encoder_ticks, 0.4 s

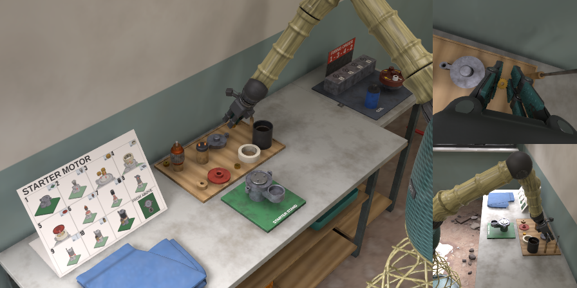R joints 138 39 -4 108 66 30 113, 728 -585 82, 38 -35 -86, -67 -74 0, 20. Torso joints 610. Camera 689 1177 1358, 4 -78 -62, -100 -5 0
3619,2495,2005,3278,2794,2389,3333,20,610

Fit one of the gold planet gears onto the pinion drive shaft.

3680,2491,2027,3396,2710,2395,3317,14,610
